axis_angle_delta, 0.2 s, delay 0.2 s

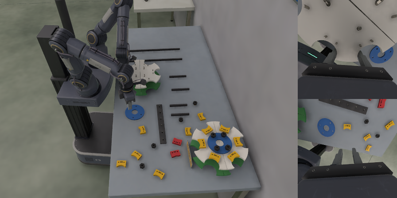R 364 -377 1092, 0 0 -100, 44 -90 0, 30. L 279 -20 939, 0 1 -100, 62 -79 0, 66. Base. Camera 550 -1182 2036, -6 67 -74, 100 8 -1

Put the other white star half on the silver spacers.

right position: 0.0 0.0 0.0
left position: 0.0 0.0 -0.1; rotation: -0.81 0.58 0.09 0.1; gripper: 8.1
base: 0.0 0.0 0.0
